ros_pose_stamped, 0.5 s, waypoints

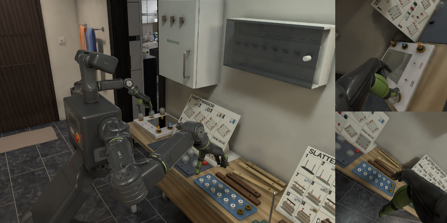R 321 -441 208, -1 0 -100, 100 -1 -1, 96, tips 15 -12 123, 21 106 124, 4 106 125, -13 107 122, -28 104 102. L 507 409 114, 0 1 -100, -87 50 0, 33, tips 15 -14 124, 15 -80 125, 7 -43 75, -10 -40 66, -21 -39 59. Base. Camera -329 -1118 831, 51 77 -38, 83 -56 0
right_pose: {position: {x: 0.3206, y: -0.4414, z: 0.2080}, orientation: {x: -0.710, y: -0.704, z: 0.003, w: 0.005}}
right_gripper: {position: 0.0960}
right_thumb: {thumb_x: 0.0150, thumb_y: -0.0120, thumb_z: 0.1231}
right_index: {index_x: 0.0211, index_y: 0.1057, index_z: 0.1242}
right_middle: {middle_x: 0.0040, middle_y: 0.1062, middle_z: 0.1253}
right_ring: {ring_x: -0.0125, ring_y: 0.1067, ring_z: 0.1216}
right_little: {little_x: -0.0282, little_y: 0.1044, little_z: 0.1022}
left_pose: {position: {x: 0.5069, y: 0.4088, z: 0.1140}, orientation: {x: -0.500, y: 0.866, z: 0.003, w: 0.001}}
left_gripper: {position: 0.0330}
left_thumb: {thumb_x: 0.0152, thumb_y: -0.0138, thumb_z: 0.1245}
left_index: {index_x: 0.0151, index_y: -0.0804, index_z: 0.1253}
left_middle: {middle_x: 0.0065, middle_y: -0.0432, middle_z: 0.0746}
left_ring: {ring_x: -0.0098, ring_y: -0.0404, ring_z: 0.0659}
left_little: {little_x: -0.0215, little_y: -0.0389, little_z: 0.0595}
base: {forward: 0.0000, left: 0.0000, turn_left: 0.000}

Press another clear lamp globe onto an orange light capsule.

right_pose: {position: {x: 0.3210, y: -0.4419, z: 0.2076}, orientation: {x: -0.710, y: -0.704, z: 0.003, w: 0.006}}
right_thumb: {thumb_x: 0.0149, thumb_y: -0.0119, thumb_z: 0.1231}
left_pose: {position: {x: 0.5153, y: 0.2180, z: 0.1137}, orientation: {x: -0.526, y: 0.851, z: 0.001, w: 0.000}}
left_gripper: {position: 0.0333}
left_thumb: {thumb_x: 0.0152, thumb_y: -0.0141, thumb_z: 0.1245}
left_index: {index_x: 0.0151, index_y: -0.0801, index_z: 0.1260}
left_middle: {middle_x: 0.0065, middle_y: -0.0432, middle_z: 0.0747}
left_ring: {ring_x: -0.0099, ring_y: -0.0403, ring_z: 0.0654}
left_little: {little_x: -0.0215, little_y: -0.0389, little_z: 0.0596}
base: {forward: -0.0002, left: 0.0001, turn_left: 0.000}
